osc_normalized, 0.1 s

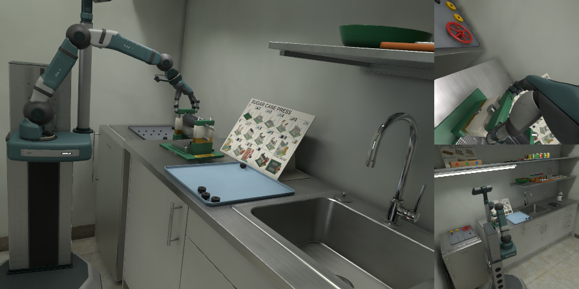R 59 613 1094, 22 7 -97, -29 96 0, 86, tips 15 -4 124, 21 97 125, 4 98 125. Base. Camera 1635 107 1371, -89 39 -25, 37 92 12

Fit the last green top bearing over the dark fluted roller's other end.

[-0.001, 0.002, -0.013, 0.000, 0.000, 0.000, -0.48, 0.000, 0.000, 0.000, 0.000, 0.000, 0.000, 0.000, 0.000, 0.000, 0.000, 0.000, 0.000]
